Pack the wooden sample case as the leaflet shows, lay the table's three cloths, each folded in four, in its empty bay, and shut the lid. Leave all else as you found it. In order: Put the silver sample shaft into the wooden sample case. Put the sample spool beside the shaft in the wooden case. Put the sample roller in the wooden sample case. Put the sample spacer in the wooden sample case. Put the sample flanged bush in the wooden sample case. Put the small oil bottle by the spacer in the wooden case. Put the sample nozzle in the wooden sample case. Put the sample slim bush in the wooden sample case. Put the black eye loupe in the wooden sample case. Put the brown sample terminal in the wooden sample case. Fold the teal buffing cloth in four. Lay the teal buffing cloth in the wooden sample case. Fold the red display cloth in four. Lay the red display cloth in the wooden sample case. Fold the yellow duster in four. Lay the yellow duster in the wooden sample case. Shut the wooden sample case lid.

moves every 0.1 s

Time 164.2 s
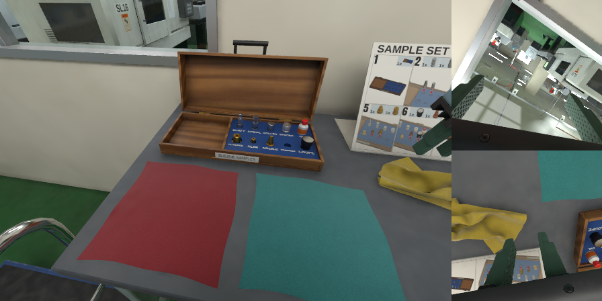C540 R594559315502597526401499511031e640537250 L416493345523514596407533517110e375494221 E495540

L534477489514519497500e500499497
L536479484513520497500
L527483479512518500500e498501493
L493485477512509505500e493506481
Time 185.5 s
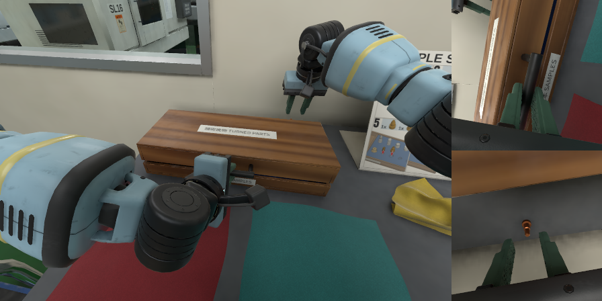C540 R557575386503596528400500510034e578536299 L503577324533545583492589455014e413528284 E495540

R500501502
R501503503501500500497
R501506505
R501508507502500500500
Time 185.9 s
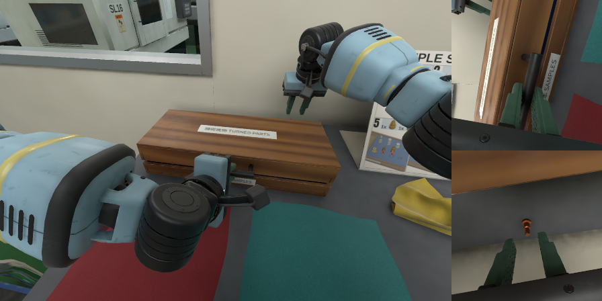C540 R557576387503596528400500510031e577536299 L503577324533545583492589455014e413528284 E495540

R500511509503499500497
R501513510504499500496
R501515508
R501515506
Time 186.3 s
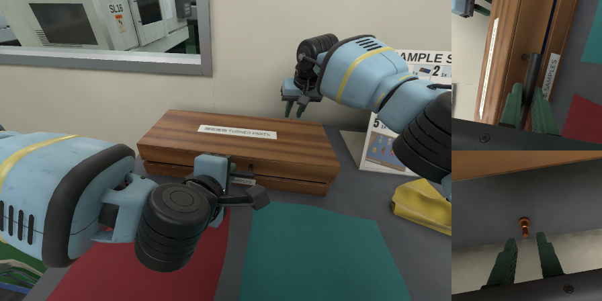C540 R557582391502595532400500509027e575539300 L503577324533545583492589455014e412528284 E495540

R501514504
R500511502
R500508501
R500506501
